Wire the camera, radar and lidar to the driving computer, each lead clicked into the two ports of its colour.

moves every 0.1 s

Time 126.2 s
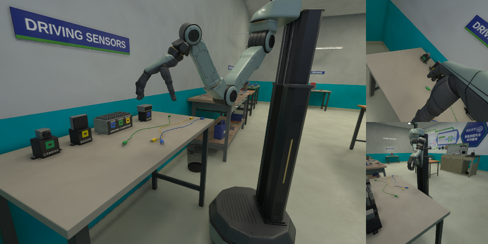C515 R474522424500600500401500510115t519487648i527625649m505626650r484626645e552523467

hold
Rm500498500
Ri497500500m500477498r500488501
Ri495500500m501448482r500451492
Ri493500499m502437455r502431465
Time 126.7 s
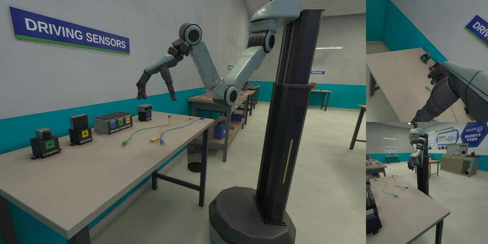C515 R474522424500600500401500510111t519487648i525625649m505609649r484616646e552523467

Rm502456451r503443438
Rm502482467r504475447
Rm501496487
Rm500499493r500500492
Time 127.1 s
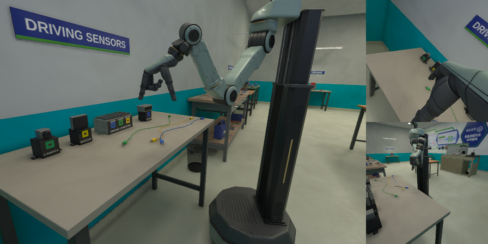C515 R474521424500600500401500510081t520487647i520621650m508552595r487548582e552523467

Rm500500494
B500500503
B500500509
B500500519
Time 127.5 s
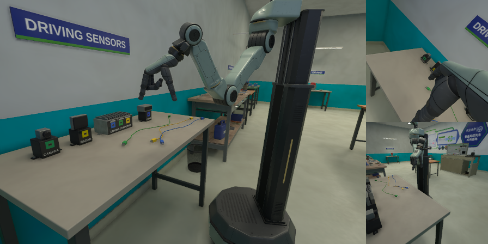C515 R475521423500600500400500509081t520487647i520621650m508553590r487548580e552523467

B500500529
R501500499 B500500538
B500500545
R501500499 B500500551
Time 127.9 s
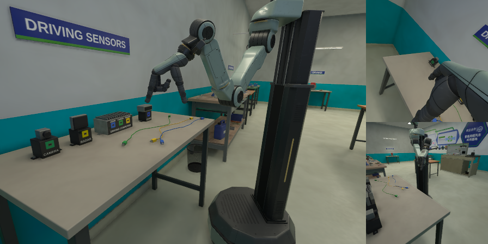C515 R486522407500600500400500498081t520487647i520621650m508553590r487548580e558523459

B500500556
B500500560
B500500563
B500500564
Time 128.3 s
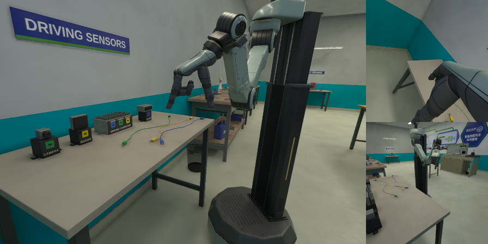C515 R508522383500600500402500480081t520487647i520621650m508553590r487548580e569523447

R501499500 B500500564
B500500563
R500500500 B500500559
B500500555
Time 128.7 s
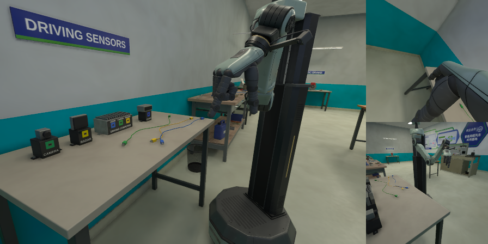C515 R533521364500600500407500464081t520487647i520621650m508553590r487548580e584523437

B500500549
B500500543
R499500501 B500500535
B500500527
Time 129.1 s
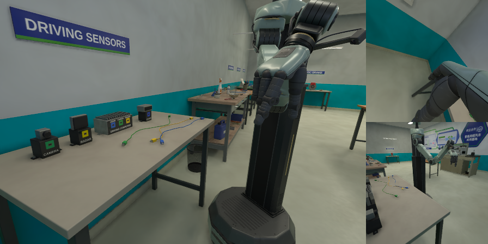C515 R558522351500600500414500450081t520487647i520621650m508553590r487548580e595523432

B500500517
R498499501 B500500507
B503500501
B510500499
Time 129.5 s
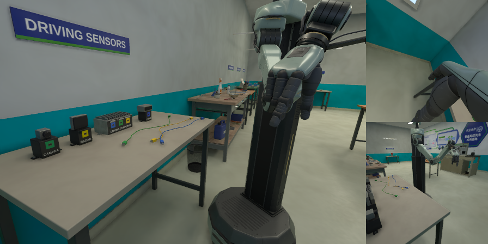C515 R562521349500600500415500447081t520487647i520621650m508553590r487548580e597523430

B518500500
B526500500
B534500500
B541500500
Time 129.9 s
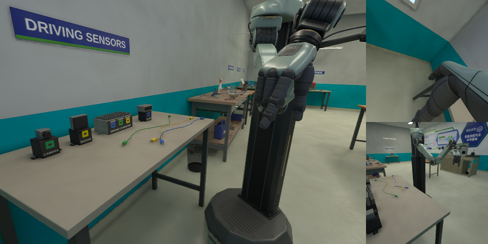C515 R553521343500600500415500447081t520487647i520621650m508553590r487548580e588523425

B547500500
B552500500
B556500500
B559500500
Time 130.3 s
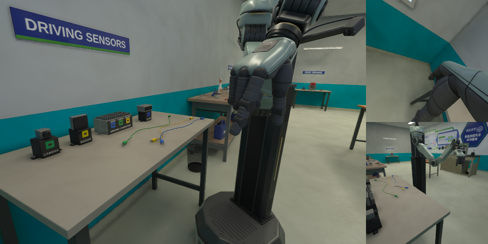C515 R534521332500600500415500447081t520487647i520621650m508553590r487548580e569523413

B561500500
B561500500
B561500500
B560500500
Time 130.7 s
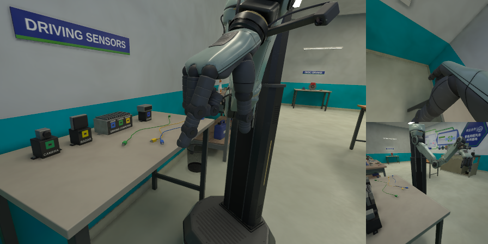C515 R511521317500600500415500447081t520487647i520621650m508553590r487548580e546523399

B558500500
R500500500 B554500500
B549500500
B544500500
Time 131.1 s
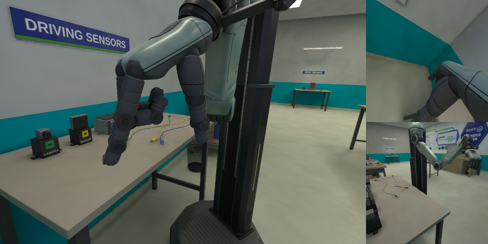C515 R490522304500600500415500447081t520487647i520621650m508553590r487548580e525523386

B538500500
B530500500
B523500500
B515500500
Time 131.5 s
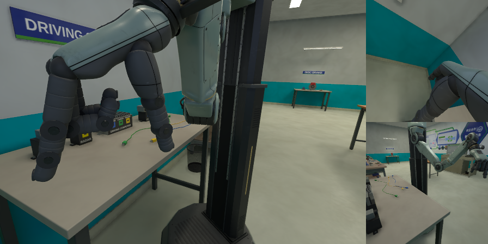C515 R478522297500600500415500447081t520487647i520621650m508553590r487548580e513523378

hold
hold
hold
hold
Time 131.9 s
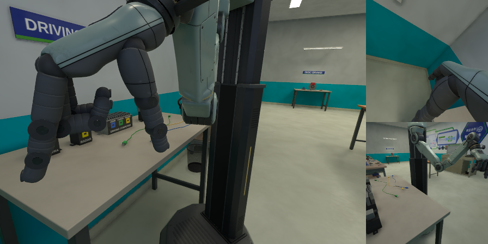C515 R477521296500600500415500447081t520487647i520621650m508553590r487548580e512523378

hold
R496502504t500501500i500499500
R492504511499501499500t500504501i500496500
R486507520497503498500t500507501i500494500
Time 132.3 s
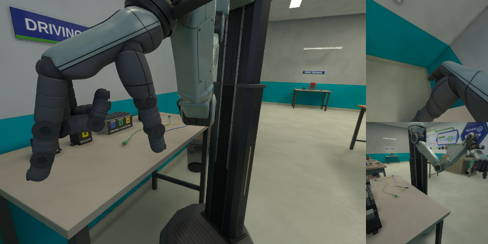C515 R476522298500600499415500447076t520489648i520615651m508553590r487548580e511524379

R479511529496504498500t500509501i500495499
R473514536496504497500t500510500i500498498
R470516540496504497500t500510500
R470516542496504497500t500511500i500497499
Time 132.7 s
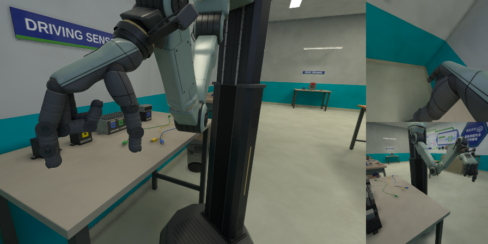C515 R466528313504600492412500453060t520501649i520609650m508552590r487548580e506534392

R471516543496505497500t500511500i500493500
R472516544495505497500t500511500i500490500
R473516545495505497500t500510500i500490500
R474516545496505498500t500510500i500490500
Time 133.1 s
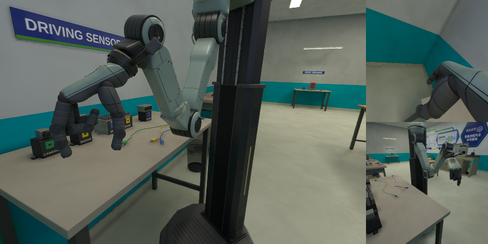C515 R454535333507598484409500459042t520515649i520599650m508552590r487548580e503544409

R476516546496505498500t500509500i500490500
R478516547495505498500t500504499i500494499m500500499r500500499
R479516547495505498500t500498500i500499500m500500501r500501500
R480515548495505498500t500499500i500498500m500500501r499500500
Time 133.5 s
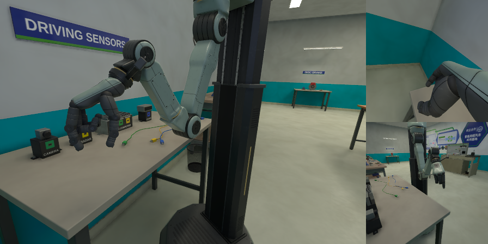C515 R445542354509597475406500466031t520522648i520590650m508552589r487548579e505551427

R481515549495505498500t500503500i500497500m500500501r499500500
R482515549495505498500t500515498i501485498m500500497r500500497
R484515549496505498500t500502500i500499500m500500499r501500500
R485515550496505498500i499504501
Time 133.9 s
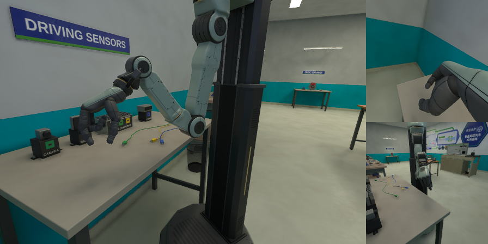C515 R439548373509594468404500472019t520529648i521581649m508552588r486549578e513555443

R486515550495505499500m500500502r500500502
R488515548495505499500i499502500m500500501
R490514547495505499500
R490513546496504499500
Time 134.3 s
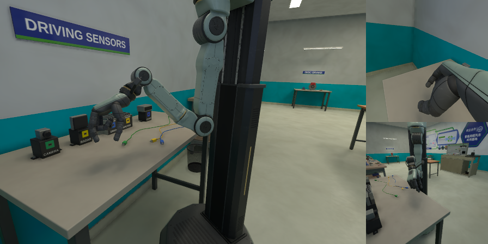C515 R434554397508590458402500480027t520524649i520588650m508552590r487549580e524556451

R491513545496504499500
R492513544496504499500
R493513545496505499500
R494513545496505499500
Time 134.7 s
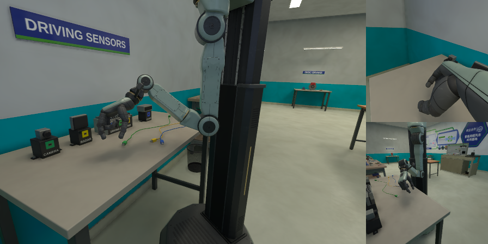C515 R432560417507587451401500486027t520524649i519588650m508552590r487549580e531556452

R495512545496504499500
R495512546496504499500
R495513547496504499500
R496513549496505499500
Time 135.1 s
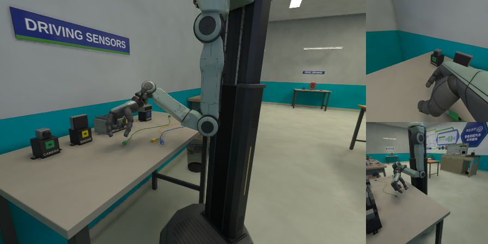C515 R430565437504583444400500493027t520524649i519588650m508552590r487549580e532556450

R497513551495505499500
R497514551495505499500
R497514549496504499500
R497514545496504499500
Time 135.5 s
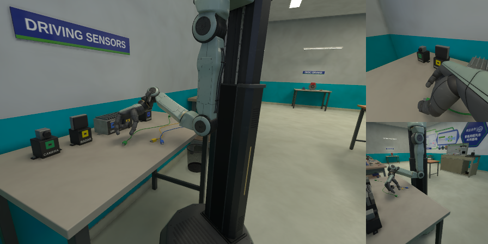C515 R430571459500578437400500500027t520524649i519588650m508552590r487549580e527556451

R497514536497503499500
R498514526498502500500
R499512513499502500500
R499510502
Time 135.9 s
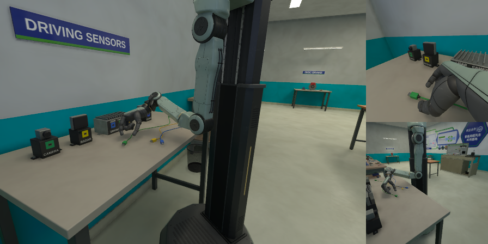C515 R430576471497574433400500504027t520524649i519588650m508552590r487549580e523556455

R500506497500501499500
R500502498
hold
hold
hold
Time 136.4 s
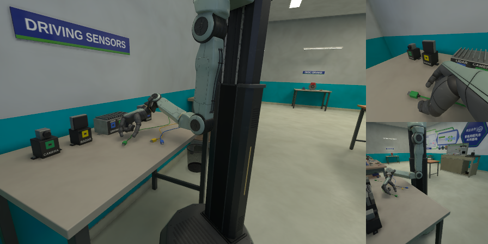C515 R429578470497574433400501505027t520524649i519588650m508552590r487549580e524556454

R500501496
R500503492
R499506486
R499508482
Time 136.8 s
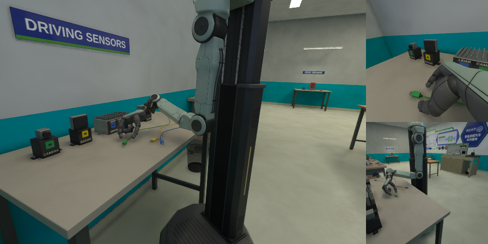C515 R429579467497574433400501505027t520524649i519588650m508552590r487549580e525556453

R499509482
R500509486
R500507491500499501500
R500505496
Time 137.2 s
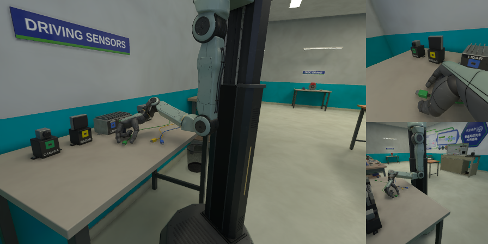C515 R429583461497574433400500504027t520524649i519588650m508552590r487549580e528556450

R500503498500500500500
R500503499t499500500
hold
Rt498500500
hold
Rt498501500i500501500
Rt498502500i499499500
R500502499t499505500i500496500
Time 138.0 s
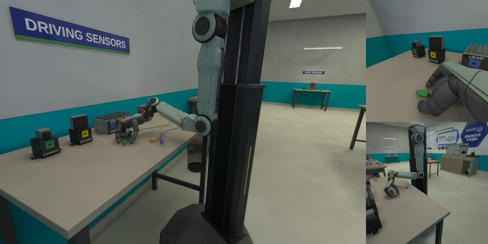C515 R428583461497574433400500504027t521524649i520588650m508552590r487549580e528556450

R501501499
R501501499t499505500i500495500
Rt499504500i500495500
Rt498504500i500495500
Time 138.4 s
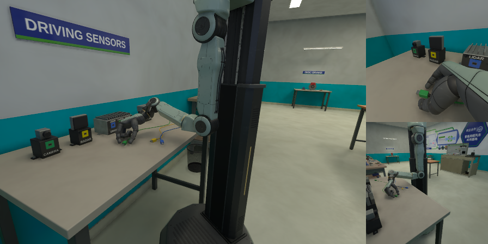C515 R429583460497574433400500504019t521529649i520582650m508552590r487549580e528556450

Rt499504500i501495500
Rt499505500i501495500
Rt499505500i501495500
Rt498505500i500495500
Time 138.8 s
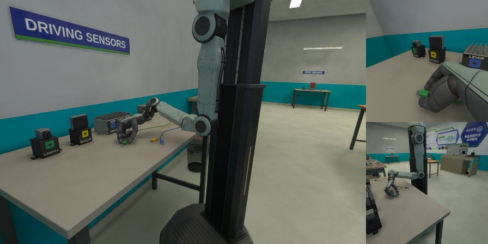C515 R429583460498574433400500504012t521533649i521576650m508552590r487549580e528556450

Rt498506500i500495500
Rt498506499i500495500
Rt498507499i500495500
Rt498506499i501495500
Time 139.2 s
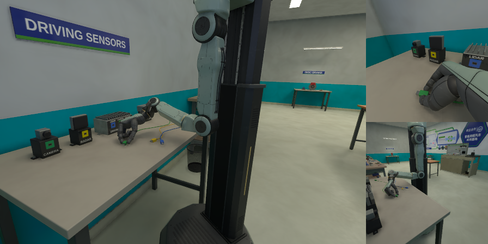C515 R429583460498574433400500504005t521538649i521571651m508552590r487549580e528556450

R500500500t499505499i501496499
R500495500t499511497i502489496m500500497r500500497
R499489500500501500500t500517494i502484493m500499496r500500496
R497482498500506500500t501510497i502490497m500500496
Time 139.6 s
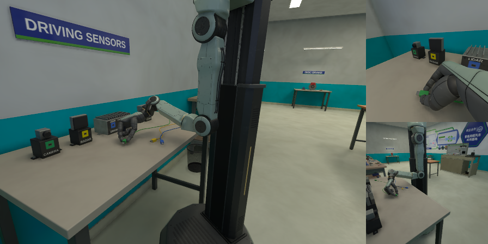C515 R428580460496574433400500506002t520540649i521570650m508552586r487549577e528556450

R495479495500511500500t501508498i501492498m500500496r500500497
R491482491500515500500i501491497m500500496r500500497
R487487489500517500500i501492497m500500496r500500497
R485491487500518500500t502510497i502490497m500500496r500501497
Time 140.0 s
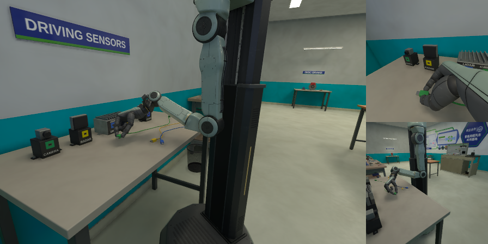C515 R423573457482575436404501529003t520539649i521570650m508552581r487549573e534556447

R484493486500519501500t502512496i502489496m500500496r500501497
R483495486500519501500t502514496i502487496m500500496r500501497
R484496485500519500500t502515495i502484494m500501497r500501497
R484496485500519501500t502517495i503483494
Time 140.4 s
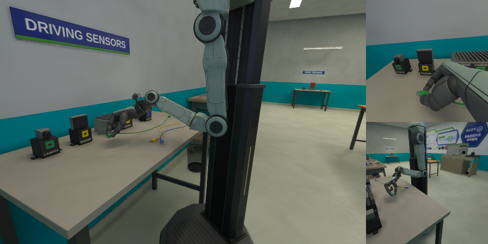C515 R415570451464575444416501555003t520540648i521570650m508553577r487550569e541555447

R484497485500518501500t502518494i503482493m500501499r500501498
R484497485500517500500m500501499r500501499
R484497485500518500500
R484498484500518500500
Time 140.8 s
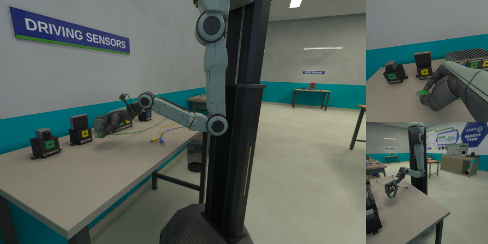C515 R407569445451575456434501575003t520540648i521570650m508554576r487551568e540555452

R483498483500518501500
R483498483500519500500
R483498483500519500500
R483498483500519500500
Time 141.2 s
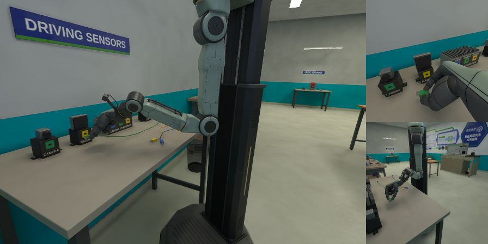C515 R398568439440574472457500590003t520540648i521570650m508554576r487551568e529556453

R484499482500519500500
R484499481500519500500
R484500481500518500500
R485500480500518499500
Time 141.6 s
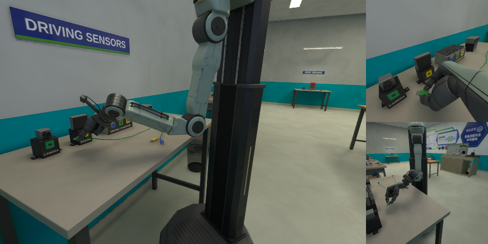C515 R391568431434574490485500599003t520540648i521570650m508554576r487551568e512555445

R486501480500518499500
R486502479500518500500t503518494
R487503478500519500500
R488503477500519499500
